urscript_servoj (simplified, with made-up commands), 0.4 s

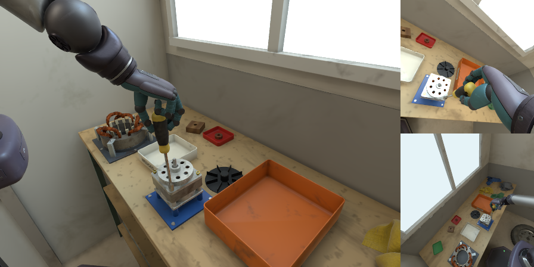R joints 63 12 21 118 34 21 -57, 417 -247 1124, -2 1 -100, 97 -26 -2, 24, tips 15 27 125, 23 67 125, 6 65 125, -10 43 56, -22 42 50. Torso joints 800. Base. Camera 221 -652 1360, 51 69 -51, 78 -62 -5
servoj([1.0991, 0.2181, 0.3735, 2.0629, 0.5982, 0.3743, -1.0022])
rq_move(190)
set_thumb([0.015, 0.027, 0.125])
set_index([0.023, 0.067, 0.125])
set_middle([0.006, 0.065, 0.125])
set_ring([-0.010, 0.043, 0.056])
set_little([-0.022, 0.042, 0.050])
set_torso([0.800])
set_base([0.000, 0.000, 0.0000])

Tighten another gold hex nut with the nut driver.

servoj([0.4600, 0.1598, -0.1741, 2.1195, -0.0586, 0.2289, 0.1290])
rq_move(231)
set_thumb([0.018, 0.046, 0.119])
set_index([0.021, 0.053, 0.121])
set_middle([0.006, 0.059, 0.123])
set_ring([-0.010, 0.044, 0.056])
set_little([-0.021, 0.041, 0.051])
set_base([0.000, 0.000, -0.0001])
